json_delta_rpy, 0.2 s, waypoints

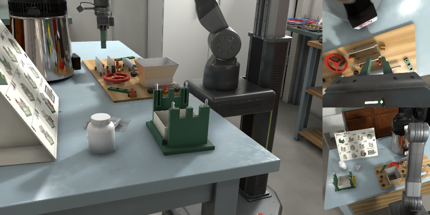R 487 -239 942, 0 0 -100, -21 -98 0, 30. Base. Camera 823 1241 1256, -35 -86 -36, -93 37 3

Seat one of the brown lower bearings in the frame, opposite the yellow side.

{"arm": {"position": {"x": 5.2, "y": -29.8, "z": -31.9}, "rotation": {"roll": 0.1, "pitch": 0.1, "yaw": -5.0}}, "base": {"forward": 0.1, "left": 0.0, "turn_left": 0.0}}
